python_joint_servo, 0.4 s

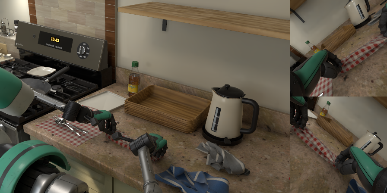R joints 63 83 -56 125 -129 43 -133, 540 -263 945, 31 12 -94, 93 16 33, 0, tips 17 46 121, 22 58 125, 4 54 124, -12 52 122, -28 54 109. L joints 108 26 -100 110 37 -69 89, 558 -49 954, 32 -11 -94, -93 17 -33, 0, tips 16 -46 121, 23 -57 125, 4 -53 124, -12 -51 122, -27 -53 109. Torso joints 201. Base. Camera -308 -752 1638, 77 48 -42, 54 -84 4
right.servo_j([1.108, 1.457, -0.971, 2.188, -2.247, 0.749, -2.325])
right.gripper.move(0.000)
right.move_thumb(0.017, 0.046, 0.121)
right.move_index(0.022, 0.058, 0.125)
right.move_middle(0.004, 0.054, 0.124)
right.move_ring(-0.012, 0.052, 0.122)
right.move_little(-0.028, 0.054, 0.109)
left.servo_j([1.888, 0.459, -1.741, 1.924, 0.653, -1.197, 1.558])
left.gripper.move(0.000)
left.move_thumb(0.016, -0.046, 0.121)
left.move_index(0.023, -0.057, 0.125)
left.move_middle(0.004, -0.053, 0.124)
left.move_ring(-0.012, -0.051, 0.122)
left.move_little(-0.027, -0.053, 0.109)
torso.move(0.201)
base.move(0.000, 0.000, 0.000)

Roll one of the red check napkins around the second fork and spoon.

right.servo_j([1.103, 1.462, -0.972, 2.191, -2.258, 0.741, -2.316])
right.move_thumb(0.019, 0.067, 0.110)
right.move_index(0.020, 0.044, 0.119)
right.move_middle(0.005, 0.049, 0.121)
left.servo_j([1.888, 0.461, -1.741, 1.930, 0.653, -1.200, 1.559])
left.move_thumb(0.019, -0.067, 0.110)
left.move_index(0.020, -0.040, 0.118)
left.move_middle(0.004, -0.048, 0.121)
